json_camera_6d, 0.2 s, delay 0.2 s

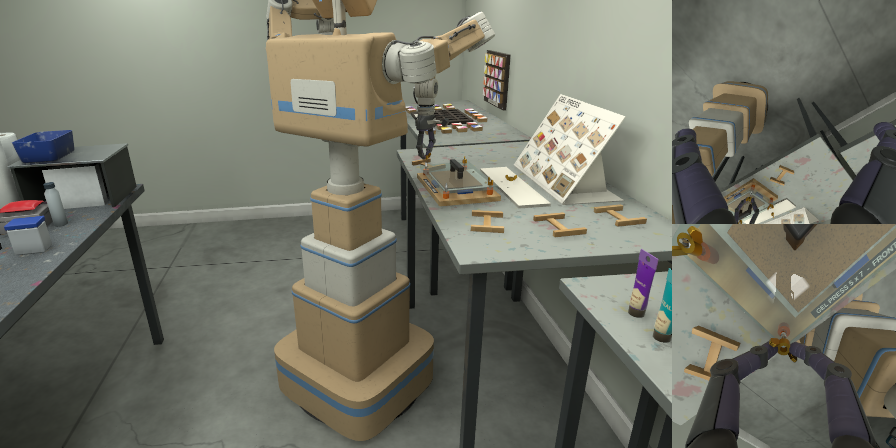R 325 -252 1773, 6 92 40, -65 34 -68, 12, tips 0 -15 145, 0 13 146. L -30 -605 2103, 6 92 40, 54 -36 76, 126, tips 0 101 127, 0 -103 129. Base. Camera 1412, -6 -92 -40
{"right": {"position": [0.325, -0.252, 1.773], "rotation": [0.758, 0.216, -0.615, -0.649, 0.336, -0.682], "gripper": 0.012, "thumb": [0.000, -0.015, 0.145], "index": [0.000, 0.013, 0.146]}, "left": {"position": [-0.030, -0.605, 2.103], "rotation": [-0.840, -0.169, 0.516, 0.539, -0.363, 0.760], "gripper": 0.126, "thumb": [0.000, 0.101, 0.127], "index": [0.000, -0.103, 0.129]}, "base": [0.000, 0.000, 0.000]}

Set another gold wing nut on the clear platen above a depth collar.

{"right": {"position": [0.325, -0.250, 1.773], "rotation": [0.762, 0.222, -0.608, -0.645, 0.338, -0.685], "gripper": 0.000, "thumb": [0.000, -0.004, 0.141], "index": [0.000, -0.001, 0.139]}, "left": {"position": [-0.029, -0.605, 2.102], "rotation": [-0.840, -0.170, 0.515, 0.540, -0.363, 0.760], "gripper": 0.126, "thumb": [0.000, 0.102, 0.126], "index": [0.000, -0.103, 0.129]}, "base": [0.000, 0.000, 0.000]}
